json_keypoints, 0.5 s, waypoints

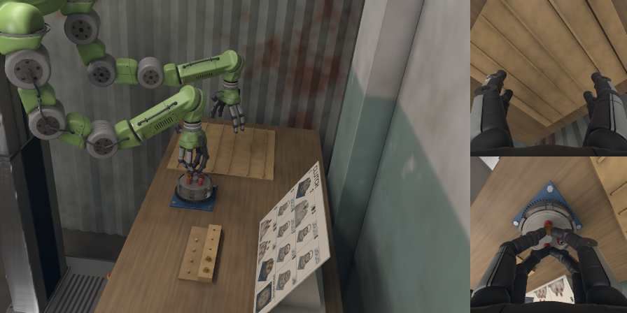R 516 -8 104, 7 -6 -100, 64 77 0, 5, tips 18 -10 147, 18 11 147, -18 7 146, -18 -5 146. L 593 342 121, 0 0 -100, -71 71 0, 126, tips 18 76 146, 18 -76 146, -18 -71 147, -18 72 147. Base. Camera 716 -1354 975, -4 86 -51, 99 9 8
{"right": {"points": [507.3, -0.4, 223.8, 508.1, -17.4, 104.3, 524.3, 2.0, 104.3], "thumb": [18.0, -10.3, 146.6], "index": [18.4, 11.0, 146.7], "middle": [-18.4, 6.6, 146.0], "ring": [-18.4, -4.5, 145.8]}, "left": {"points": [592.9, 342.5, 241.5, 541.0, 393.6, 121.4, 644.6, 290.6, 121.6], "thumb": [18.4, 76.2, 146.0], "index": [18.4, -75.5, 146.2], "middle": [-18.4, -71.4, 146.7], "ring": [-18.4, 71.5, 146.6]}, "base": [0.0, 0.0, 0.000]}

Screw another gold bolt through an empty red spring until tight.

{"right": {"points": [507.9, 2.4, 224.0, 518.1, -14.2, 104.6, 520.7, 15.8, 104.5], "thumb": [18.0, -13.2, 146.7], "index": [18.4, 13.9, 146.9], "middle": [-18.4, 9.5, 146.3], "ring": [-18.4, -7.6, 146.4]}, "left": {"points": [593.1, 342.2, 241.5, 541.1, 393.4, 121.5, 644.7, 290.4, 121.6], "thumb": [18.4, 75.7, 146.0], "index": [18.4, -76.3, 145.7], "middle": [-18.4, -71.1, 146.8], "ring": [-18.4, 71.9, 146.7]}, "base": [0.1, 0.0, 0.000]}
